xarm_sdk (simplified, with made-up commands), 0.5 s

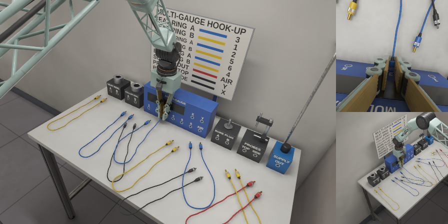R 952 43 53, -1 0 -100, 0 100 0, 13. Base. Camera 193 -384 754, 70 37 -62, 52 -85 8
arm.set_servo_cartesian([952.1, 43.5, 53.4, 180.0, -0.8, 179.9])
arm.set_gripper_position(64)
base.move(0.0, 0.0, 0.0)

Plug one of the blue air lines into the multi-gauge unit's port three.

arm.set_servo_cartesian([952.0, 43.4, 53.3, 180.0, -0.7, 179.9])
arm.set_gripper_position(136)
